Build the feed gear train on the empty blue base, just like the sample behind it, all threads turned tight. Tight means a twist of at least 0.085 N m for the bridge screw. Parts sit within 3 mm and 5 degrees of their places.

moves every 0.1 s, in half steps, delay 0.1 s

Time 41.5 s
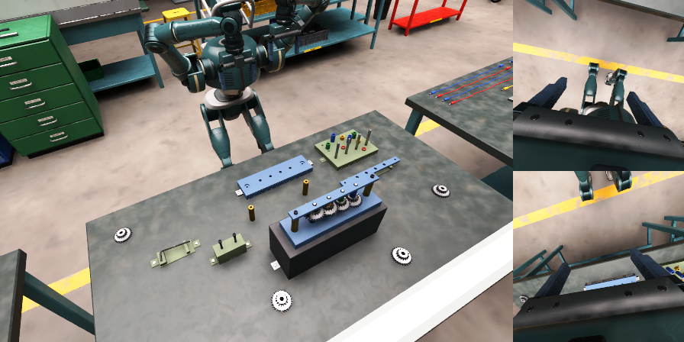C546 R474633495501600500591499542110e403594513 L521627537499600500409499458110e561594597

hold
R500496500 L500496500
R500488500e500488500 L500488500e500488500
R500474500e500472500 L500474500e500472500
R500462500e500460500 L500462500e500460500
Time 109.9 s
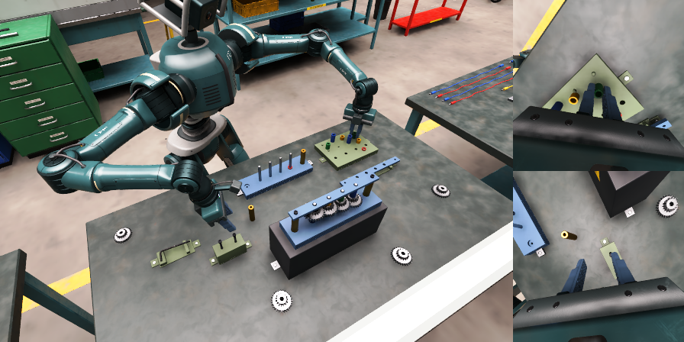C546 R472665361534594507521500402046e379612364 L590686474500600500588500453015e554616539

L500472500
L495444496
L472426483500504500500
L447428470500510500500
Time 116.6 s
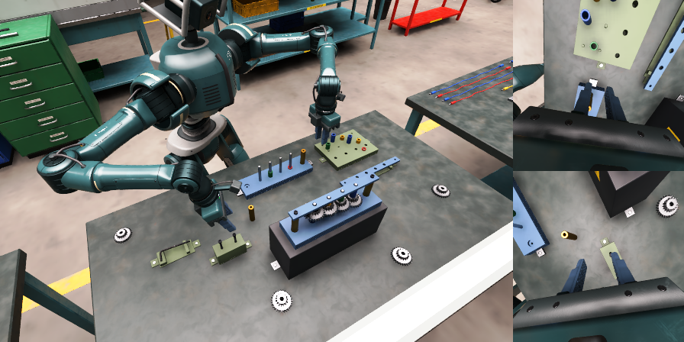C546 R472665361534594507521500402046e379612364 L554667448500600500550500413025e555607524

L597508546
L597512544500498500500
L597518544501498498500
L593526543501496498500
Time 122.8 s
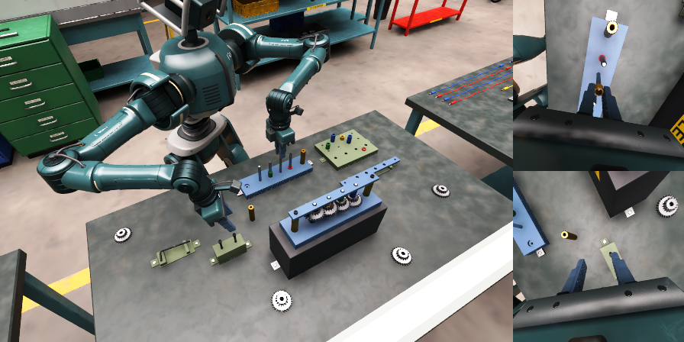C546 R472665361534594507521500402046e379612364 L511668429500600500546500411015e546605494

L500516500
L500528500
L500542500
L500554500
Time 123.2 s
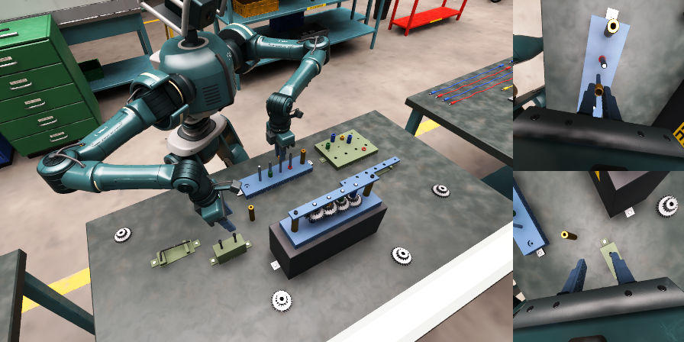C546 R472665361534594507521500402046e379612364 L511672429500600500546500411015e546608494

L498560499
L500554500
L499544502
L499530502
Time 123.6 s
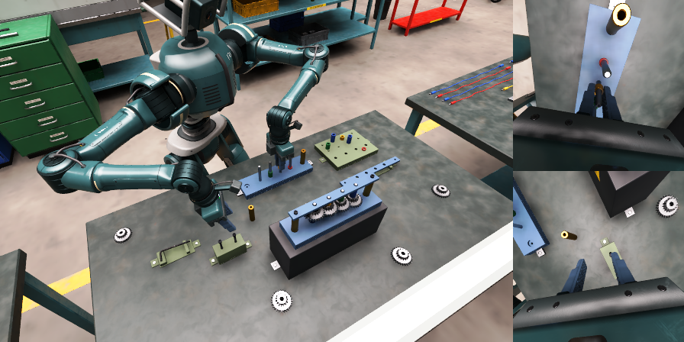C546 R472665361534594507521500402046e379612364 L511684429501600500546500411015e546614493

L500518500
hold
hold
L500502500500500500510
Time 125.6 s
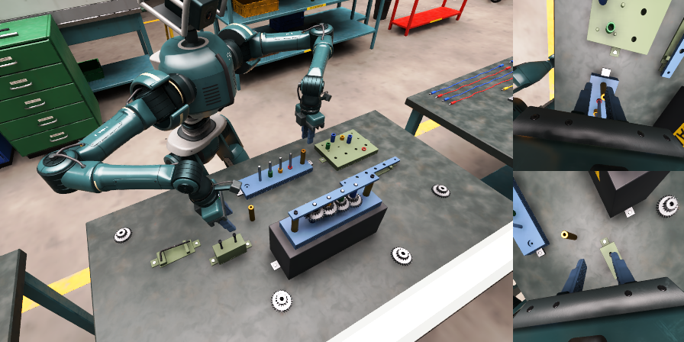C546 R472665361534594507521500402046e379612364 L542668451500600499546500411025e555605527

L587520564
L583524560
L580526557502500501500
L561524545
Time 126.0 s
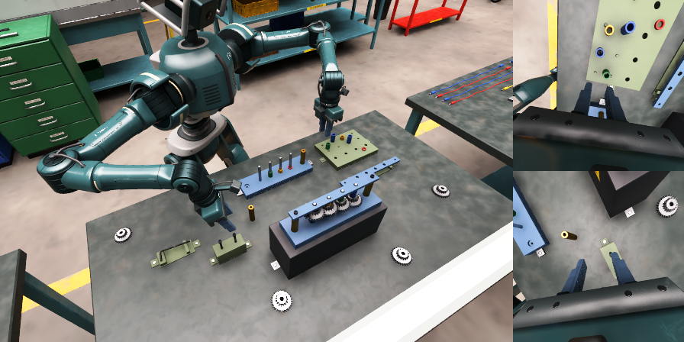C546 R472665361534594507521500402046e379612364 L558671463500600499546499411025e554608538

L537524529
L517522514
L507516504
L502510501
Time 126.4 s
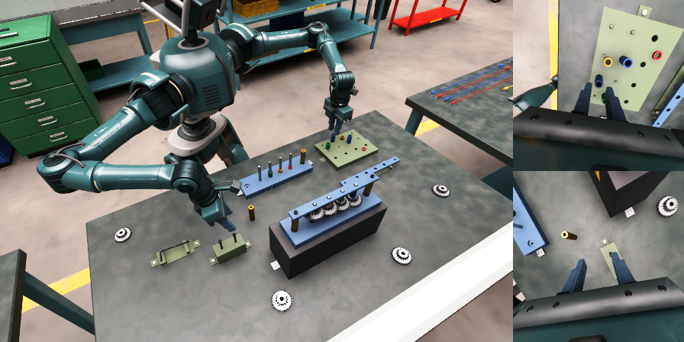C546 R472665361534594507521500402046e379612364 L567676470500600500546500411025e554611543

hold
hold
hold
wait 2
L500510500
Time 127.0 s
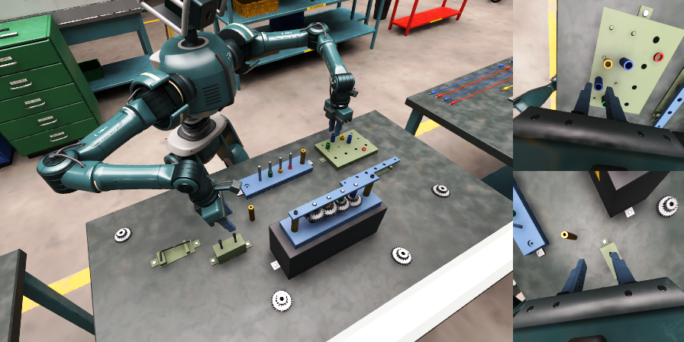C546 R472665361534594507521500402046e379612364 L567678470500600500546500411025e554611543

L500524500
L500534500
L501536498
L500526500
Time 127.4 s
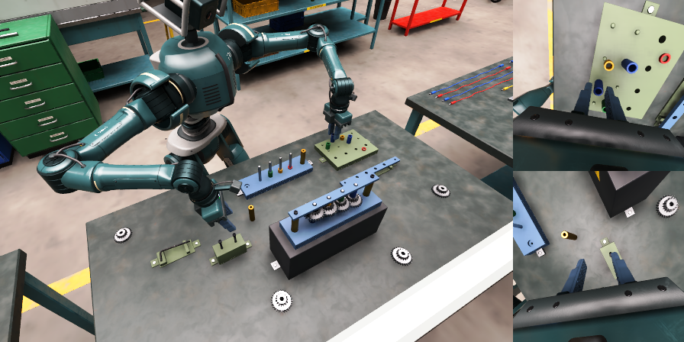C546 R472665361534594507521500402046e379612364 L567684470500600500546500411025e554614542

L500512500
hold
L500502500
L500502500500500500475
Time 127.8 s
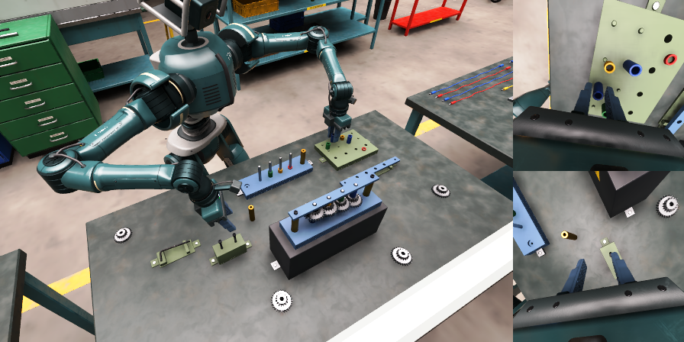C546 R472665361534594507521500402046e379612364 L567686470500600500546500411025e554614542

hold
hold
hold
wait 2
R514500482 L499474497
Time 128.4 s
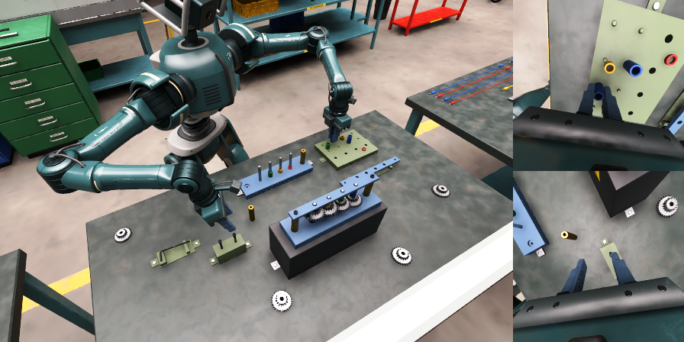C546 R472665361534594507521500402046e379612364 L567686470500600500546500411016e554615542

R529502461 L493448496
R544510441 L475432481e501462492
R555520427e567466475 L454430468500500500500e502462480
R559526422 L436434456
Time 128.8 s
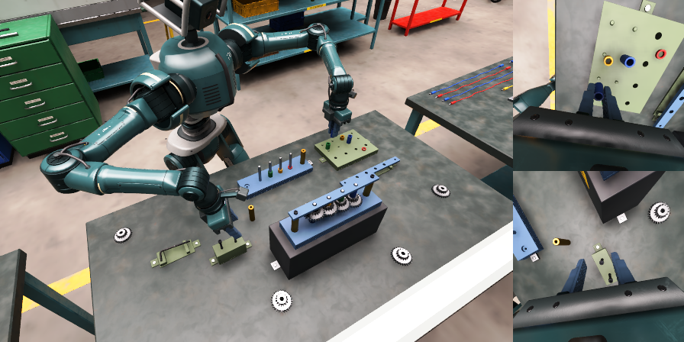C546 R479666352533594507521500402046e390607359 L564675467500600500546500411016e554608540

R559528420 L427446451
R559534422 L420460447
R559534420 L419466445500500500500
R559536422 L417472444
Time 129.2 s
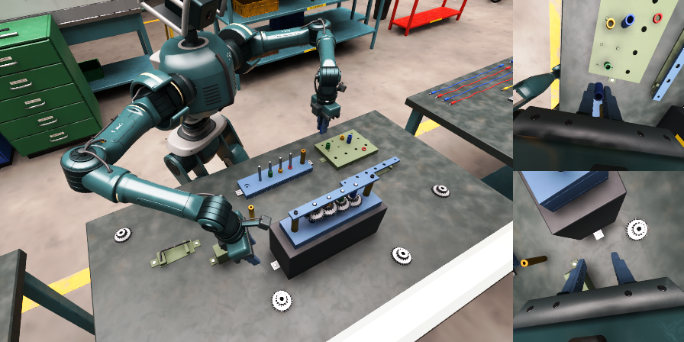C546 R491672335533594508521501402046e408604356 L548664457500600500546500411016e555604529

R558538424 L416478441
R554538431 L414480441e489480423
R546536441 L414480441e483476421
R529532461 L413478443498500499500
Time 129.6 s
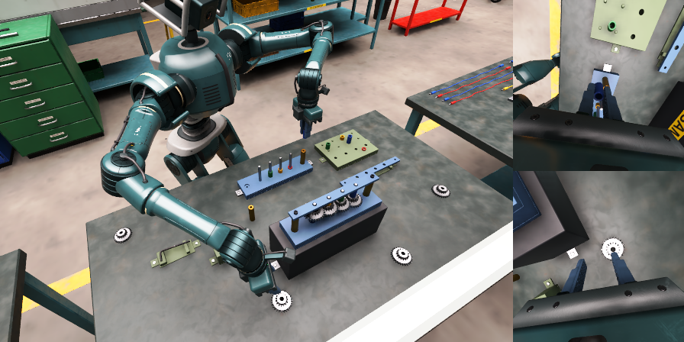C546 R503680320533594508521501402046e427609355 L530659444500600501546500411016e552600513

R514528482 L416478441
R504520493 L413482443
R501512496 L414486441
L414494441
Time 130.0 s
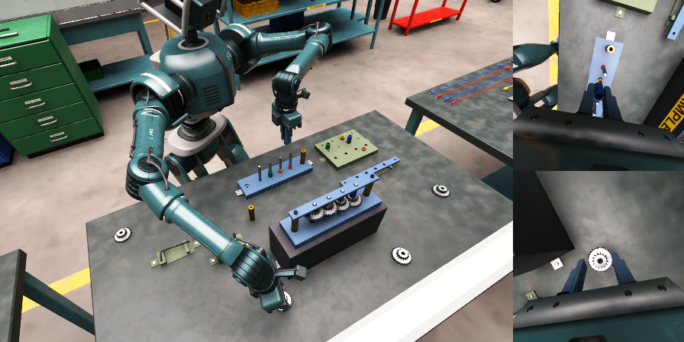C546 R506685316534594508521500402046e432613356 L511655432500600500546500411016e546597496

L417504444
L427520451
L441534460
L466538476
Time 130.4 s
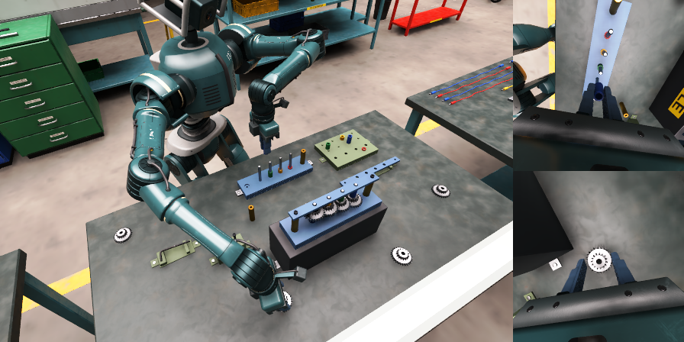C546 R506685315534594507521500402046e432613356 L495657421500600500546500411016e537598481

L486534491
L498522499
L500512500
hold
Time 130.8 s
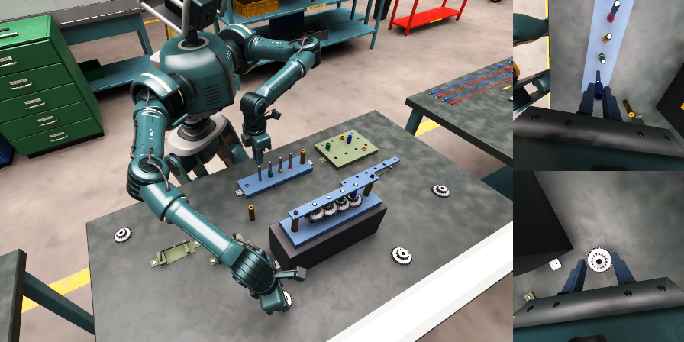C546 R506685316534594507521500402046e432613356 L492663419500600500546500411016e536601479

hold
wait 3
R499508502 L501506503
R497516501 L501512503
R497522501 L499514502
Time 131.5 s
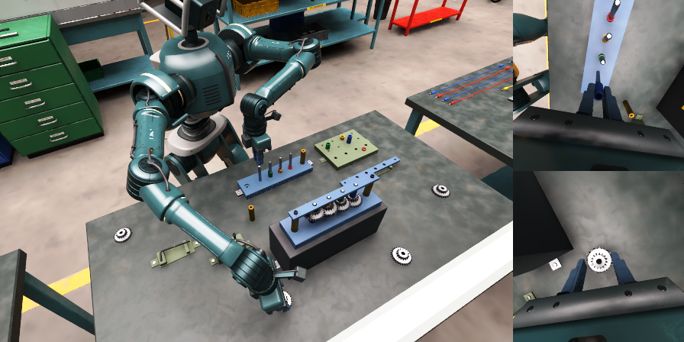C546 R506686316534594507521500402046e432614356 L492664419500600500546500411016e536602479

R500522500 L500510500
R500516500 L500512500
R500508500500500500460 L500516500
R500502500500500500460 L499528502
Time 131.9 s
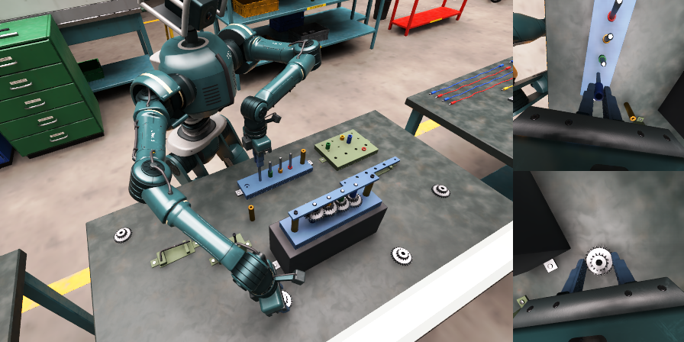C546 R506690316534594507521500402046e432615356 L492667419500600500546500411016e536603479

R500502500500500500460 L499542502
R500502500500500500465 L500554500
L499560497
L498554499
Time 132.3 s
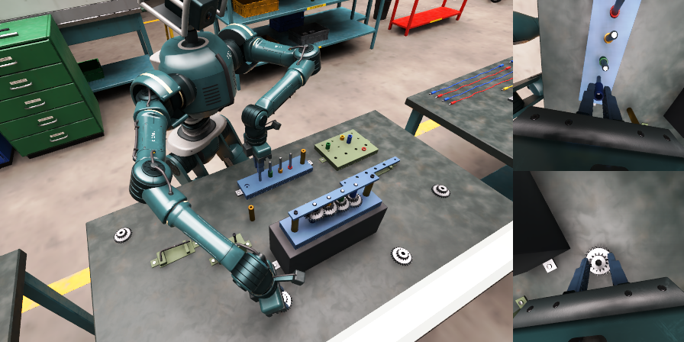C546 R506690316534594507521500402033e432615356 L492677419500600500546500411016e536609478

L499544502
L500530500
L500518500
hold
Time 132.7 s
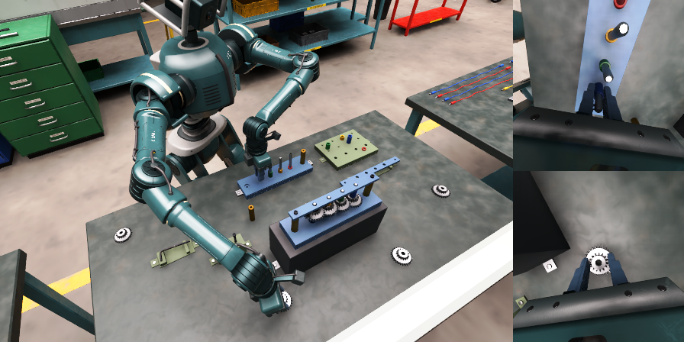C546 R506690316534594507521500402033e432615356 L492685419500600500546500411016e535613477

L500502500
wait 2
L500502500500500500510
L500502500500500500509
hold
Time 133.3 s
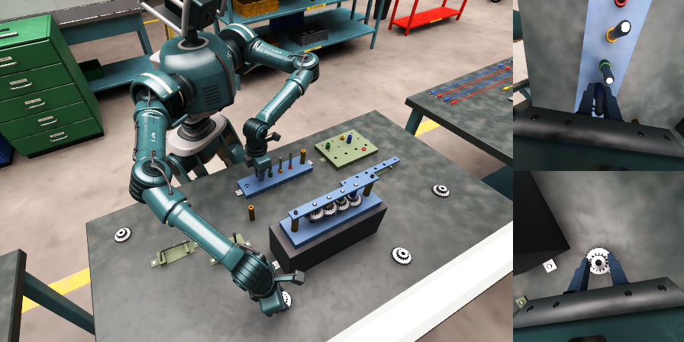C546 R506690316534594507521500402033e432615356 L492686419500600500546500411025e535613477

hold
R493492508e489482496 L500486500
R482474524500498500500 L500460500
R469452538 L504432501
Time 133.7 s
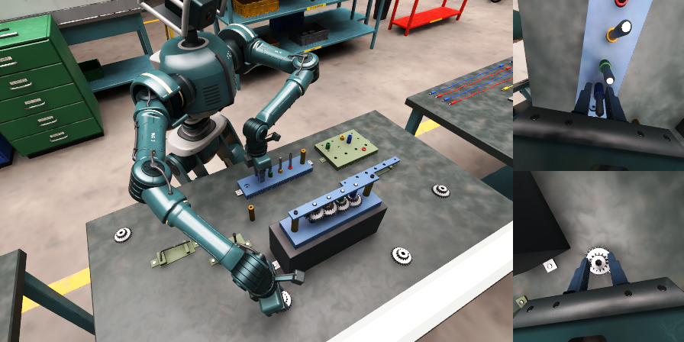C546 R505690317533594508521500402033e429612356 L492684419500600500546500411025e536611478

R456436553500496500500 L507410504
R446430563 L527414515500504500500
R445432566502496501500 L559440532500510500500
R444436570502494501500 L585468544502514501500
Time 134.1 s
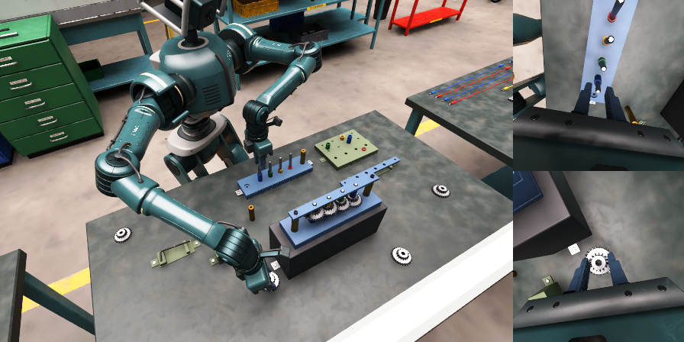C546 R496679327533594508523500403033e415605355 L494668420500600500545500411025e538604481

R443440572502494501500 L593484549502516501500
R448446578500494500500 L595494550500516500500
R459452588500494500500 L595502550500516500500
R480460594502494501500 L595508550502516501500
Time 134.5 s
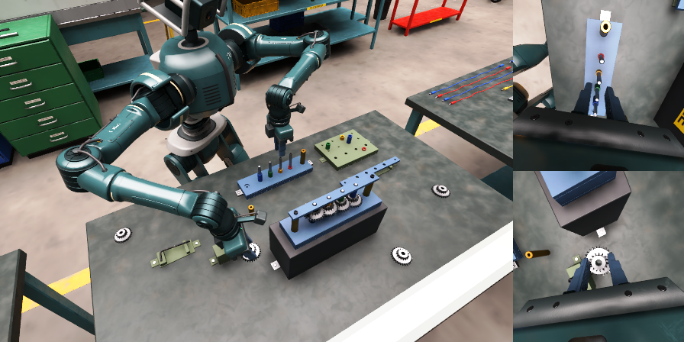C546 R484665345533594509528499404033e393605359 L515664432500600499533499406025e549602501

R504470600502494501500 L595510550502516501500e524502575
R526482601500492500500 L595510550502516501500
R541490601500492500500e543470491 L595508550500516500500
R548494599502494501500 L595510550500516500500
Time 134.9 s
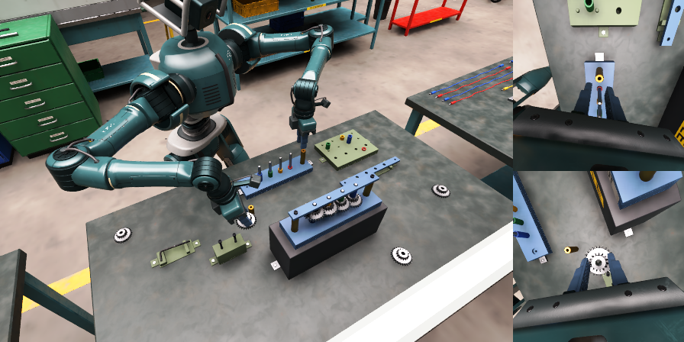C546 R485660363533594510532500405033e392605359 L533665441500600500523500403025e553603513

R548496598500494500500 L595510550500516500500
R548498598500494500500 L595510550502516501500
R549496596500494500500e585462498 L593510549502516501500
R551494596501494498500e589462504 L595512550501516498500
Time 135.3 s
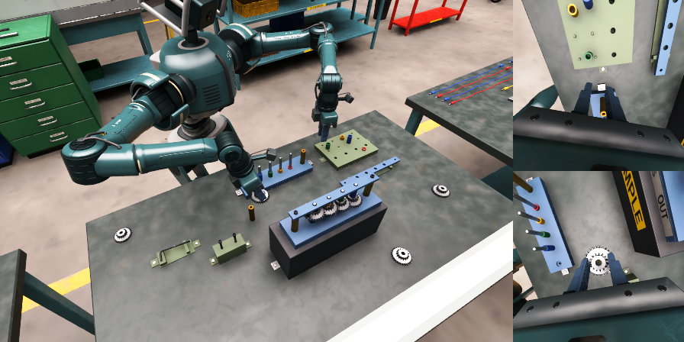C546 R495660384532594512536500407033e406597357 L554667451499600500512500401025e555605526

R550496598501494498500e595464512 L593518549501516498500
R548496598502494501500e598470517 L590526548500516500500
R548496598502494501500e601470526 L583530542500514500500
R549498596501494498500e599474532 L563528533500510500500
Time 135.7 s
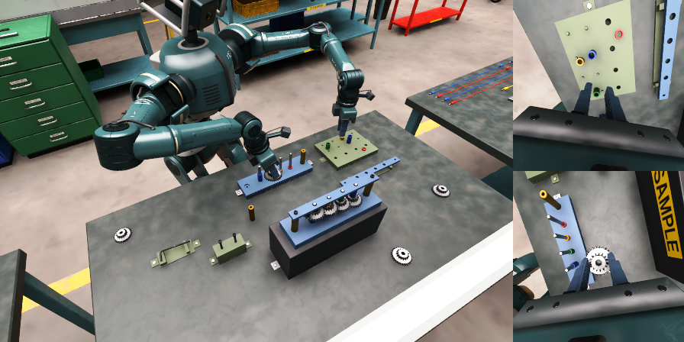C546 R507659407531594514540500408033e432588360 L576672463500600500499500400025e555609535

R549500596501494498500e600478541 L538528520500506500500
R548502593500494500500 L516522509
R545504588500494500500 L506516502
R534510570 L503508499
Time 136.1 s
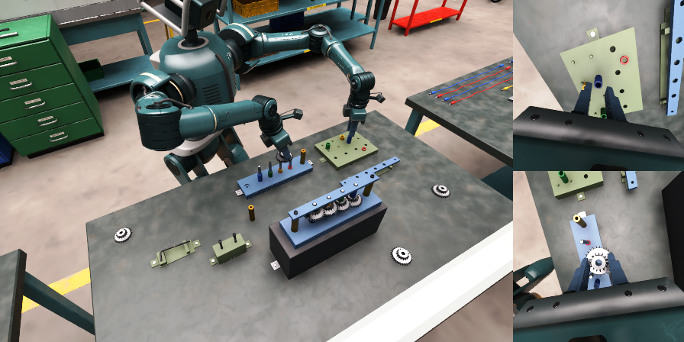C546 R517659427530594515544500410033e453584370 L583677467500600500495500400025e555611535

R520516542501498498500
R509516518501498498500 L498500499
R503512505
R500508500
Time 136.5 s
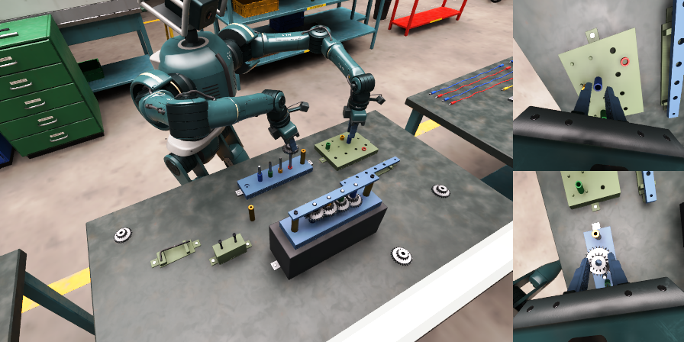C546 R521662435530594516546500411033e459586373 L583678467500600500495500400025e555611535

hold
R500500500
hold
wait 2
R501504498 L500510500
